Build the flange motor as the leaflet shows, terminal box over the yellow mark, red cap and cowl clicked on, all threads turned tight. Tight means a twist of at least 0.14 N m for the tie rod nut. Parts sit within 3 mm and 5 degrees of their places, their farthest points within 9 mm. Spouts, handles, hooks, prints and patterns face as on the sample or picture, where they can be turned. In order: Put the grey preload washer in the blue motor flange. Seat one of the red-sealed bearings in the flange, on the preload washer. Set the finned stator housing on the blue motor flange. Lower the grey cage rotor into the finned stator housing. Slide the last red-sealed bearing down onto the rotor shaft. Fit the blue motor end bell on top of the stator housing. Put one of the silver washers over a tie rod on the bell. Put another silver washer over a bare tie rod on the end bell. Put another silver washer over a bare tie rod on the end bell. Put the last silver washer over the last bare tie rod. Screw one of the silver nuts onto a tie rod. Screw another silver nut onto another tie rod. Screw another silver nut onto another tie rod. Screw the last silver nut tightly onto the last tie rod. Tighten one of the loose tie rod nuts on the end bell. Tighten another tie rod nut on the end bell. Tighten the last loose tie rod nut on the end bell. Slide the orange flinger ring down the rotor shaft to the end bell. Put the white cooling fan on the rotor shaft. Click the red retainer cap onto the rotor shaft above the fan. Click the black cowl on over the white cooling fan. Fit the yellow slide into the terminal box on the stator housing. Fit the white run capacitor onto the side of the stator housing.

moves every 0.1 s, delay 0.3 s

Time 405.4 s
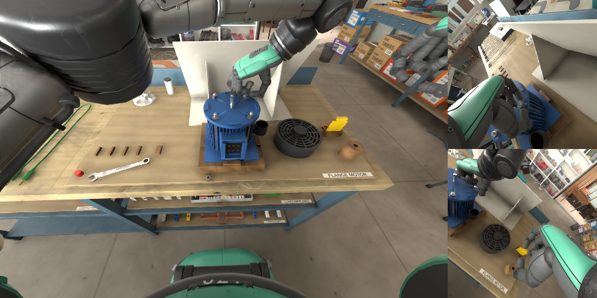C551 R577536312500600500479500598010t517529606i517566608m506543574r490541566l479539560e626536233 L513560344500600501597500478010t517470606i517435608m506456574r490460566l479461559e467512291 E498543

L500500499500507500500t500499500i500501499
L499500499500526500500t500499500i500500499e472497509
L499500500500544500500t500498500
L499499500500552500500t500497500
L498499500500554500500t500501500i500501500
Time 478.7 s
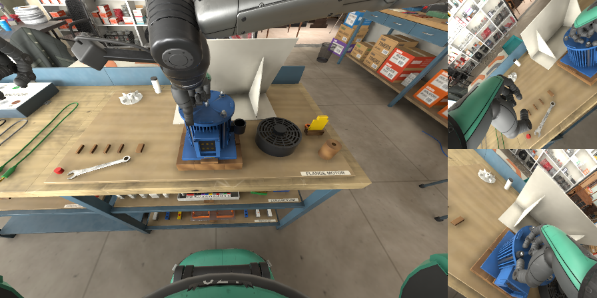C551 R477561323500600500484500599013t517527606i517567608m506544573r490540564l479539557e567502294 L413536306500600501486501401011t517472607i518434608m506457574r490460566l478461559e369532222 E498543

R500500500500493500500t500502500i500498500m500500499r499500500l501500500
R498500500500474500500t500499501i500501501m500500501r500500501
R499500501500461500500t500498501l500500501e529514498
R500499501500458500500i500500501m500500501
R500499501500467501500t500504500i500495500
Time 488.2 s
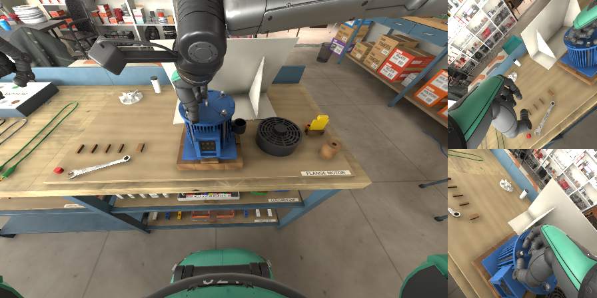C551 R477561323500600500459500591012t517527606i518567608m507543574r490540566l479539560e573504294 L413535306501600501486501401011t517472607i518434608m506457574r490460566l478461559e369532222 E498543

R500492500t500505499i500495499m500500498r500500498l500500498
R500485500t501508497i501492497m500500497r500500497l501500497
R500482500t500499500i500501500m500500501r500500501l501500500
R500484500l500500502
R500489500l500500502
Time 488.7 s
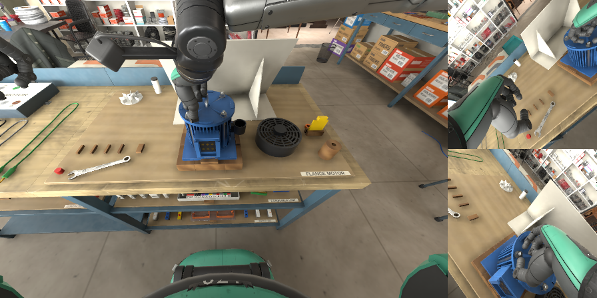C551 R477559323500600500459500591008t517530605i518563607m507543573r490540565l479539559e573503293 L413536306500600501486501401011t517472607i518434608m506457574r490460566l478461559e369532222 E498543

Rt500498501
hold
hold
R505499499 L504500502500498500500
R512498498500501500500 L510501504500496500500
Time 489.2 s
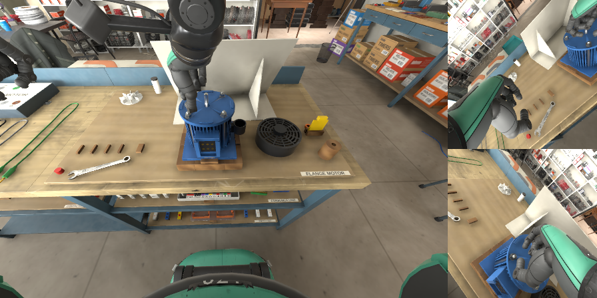C551 R477553323500600500459500591011t517528606i518565607m507543574r490540566l479539560e573501292 L413536306500600501486501401011t517472607i518434608m506457574r490460566l478461559e369532222 E498543

R523495498 L519503508500492500500
R533494497500502500500e530500487 L527504512500488500500
R544493496500503500500e539502481 L536505516500485501500
R551492494500503500500e544506476 L541506519500483501500
R554491494500503500500e546510472 L543506520500482500500
R554490494500503500500e544513469 L543506520500481500500
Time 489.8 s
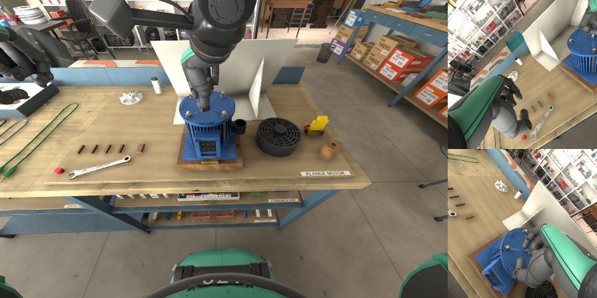C551 R486552323500600500461500592011t517528606i518565607m507543574r490540566l479539560e582502289 L420537310501600501497501400011t517472607i518434608m506457574r490460566l478461559e369530229 E498543

R554490494499503499500e541515467 L543506519500481500500
R554491494499503499500e538517464 L543506519501481500500
R555490494500503499500e536520461 L543506519501481500500
R555491494500503500500e531523460 L544507520500481500500e541473543
R554490494500503500500 L544507520500481500500e547464534
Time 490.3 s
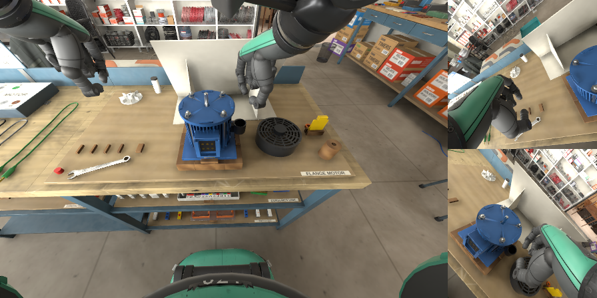C551 R513547320499600500466499594011t517528606i518565607m507543574r490540566l479539560e605507274 L442540320500600500529500404011t517472607i518434608m506457574r490460566l478461559e377520257 E498543

R554490494499503499500 L543506519500481500500e551460526
R554490494499503499500 L543506519500482500500e555463521
R554491494500503500500 L542506519501482500500e559465515
R554492494500503500500 L542506519501481500500e564470511
R553491494500503499500 L543505520500481500500e566481511
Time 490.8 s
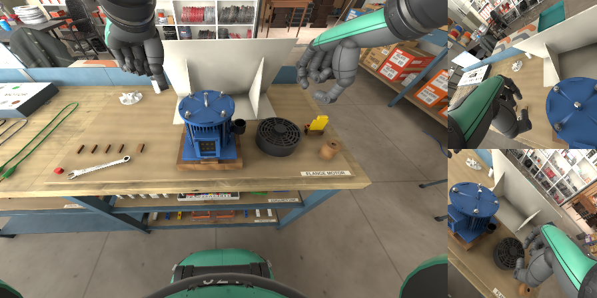C551 R542542317499600500472500596011t517528606i518565607m507543574r490540566l479539560e621519253 L464544330500600500560500420011t517472607i518434608m506457574r490460566l478461559e400505279 E498543

R546491495499503499500 L541505519500483500500e561496513
R537493496500503499500 L538506518501484500500e554508513
R526496498 L529508514501487500500e543512510
R516497498 L520509509500491499500e529511506
R507498499 L510510505500495499500
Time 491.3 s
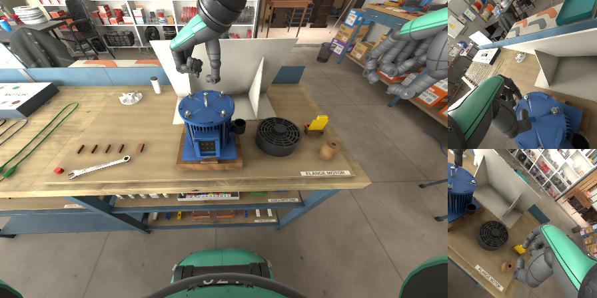C551 R569537314499600500477500597011t517528606i518565607m507543574r490540566l479539560e626531236 L487547341499600499583500445011t517472607i518434608m506457574r490460566l478461559e433493286 E498543

L504509502
L500506500
hold
hold
hold
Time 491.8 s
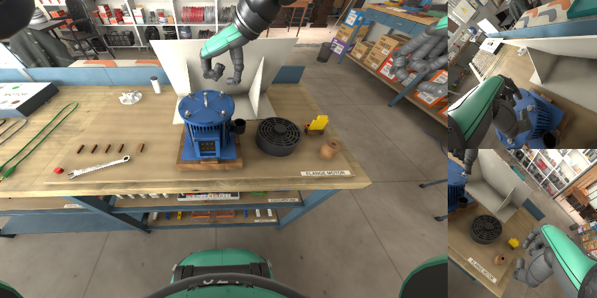C551 R577536313500600500478500598011t517528606i518565607m507543574r490540566l479539560e626534232 L496552345500600499591500458011t517472607i518434608m506457574r490460566l478461559e447498289 E498543

L500504499500499500500
L500508498500498500500
L500512498500497500500
L500512499
L500512499500499500500
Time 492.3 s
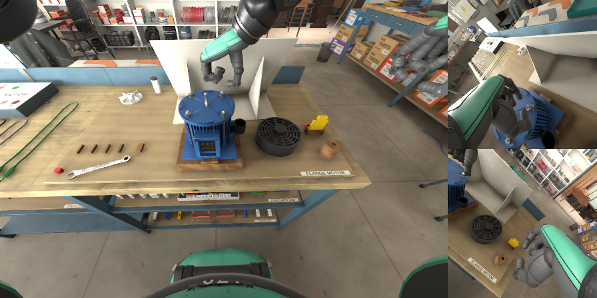C551 R577536313500600500478500598011t517528606i518565607m507543574r490540566l479539560e626534232 L496554345500600500591500458011t517472607i518434608m506457574r490460566l478461559e447498290 E498543

L499511500
L499507500
hold
hold
hold
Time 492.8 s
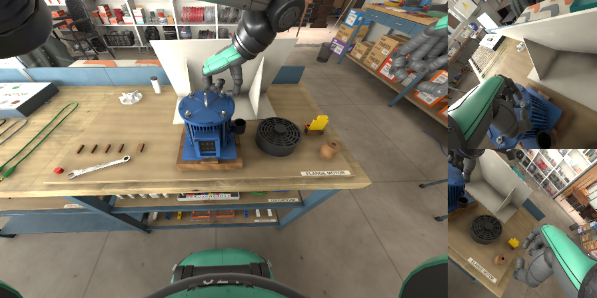C551 R577536313500600500478500598011t517528606i518565607m507543574r490540566l479539560e626534232 L496560345500600500592500461011t517472607i518434608m506457574r490460566l478461559e447501291 E498543

L500499500500498500500t500495499i500505500
L500499500500497500500
L500500500500499500500t500496500i500505500
L500500500500502500500i500505500
L500500499500500500500t500499500i500505500
L500499499500500500500t500498500i500505500
L500500500500515500500t501497498i501504497m500500499r500499499l500500499e488493497
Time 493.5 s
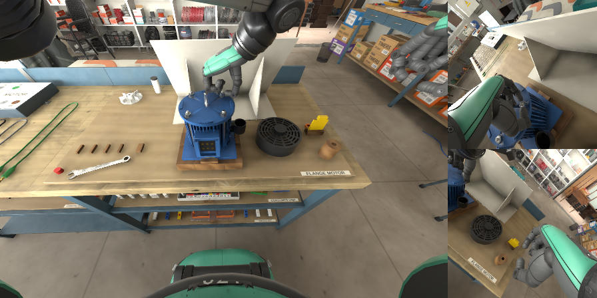C551 R577536313500600500478500598011t517528606i518565607m507543574r490540566l479539560e626534232 L496560345500600500593500463004t517467606i518439608m506457574r490460566l478461559e448501291 E498543

L499500501500533500500t501491495i502509494m500500497r500500497l501500497
L499499500500543500500t502487492i503513490
L499499501500545499500i503513492m500500497r500500497l501499497e460493493
L499499501500544499500t501485492i503515491m500500497r500500497l501499497
L499499501500544499500m500500497
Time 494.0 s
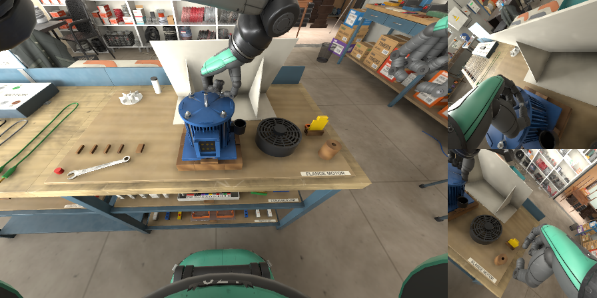C551 R577536313500600500478500598011t517528606i518565607m507543574r490540566l479539560e626534232 L496560345500600500582500443002t518466606i518442608m507457572r491460565l479461558e442499290 E498543

L500500501500544500500m500500497r499500497l500500498e459508493
L500500501500544500500m500500497l500500498
L500500501500544499500m500500497r500499497l500500498
L500500502500544499500e469518495
L501500501500544499500m500499498r500499498l500499499
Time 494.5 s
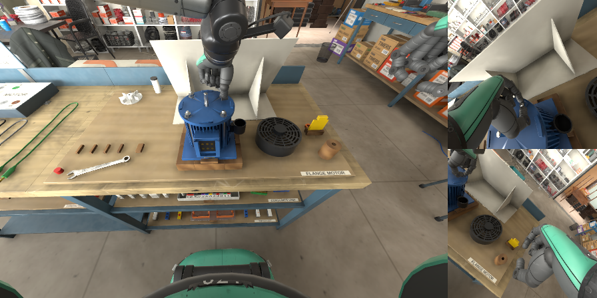C551 R577536313500600500478500598011t517528606i518565607m507543574r490540566l479539560e626534232 L496560345500600500515500401001t518466606i518442608m507457568r490460560l479460554e421499287 E498543

L501499501500544499500
L501499501500544499500
L502499501500544499500m500499499r499499499l500499499
L502499501500545500500
L502499501500542500500t501488494i502512493e514520513
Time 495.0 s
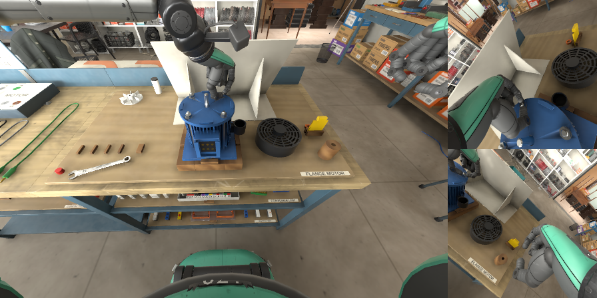C551 R577536313500600500478500598011t517528606i518565607m507543574r490540566l479539560e626534232 L496560346500600500439500420002t518466606i518442608m507456564r490459557l479459552e407510286 E498543

L502499501500529499500t500496498i501504498r501500500
L501499501500514499500t500501500i500499500m500501501r501501501l500501501
L501499501500503500500i500498500
L500500500500494501500t500502500i500497500
L499500500499476501500t499503500i499497500
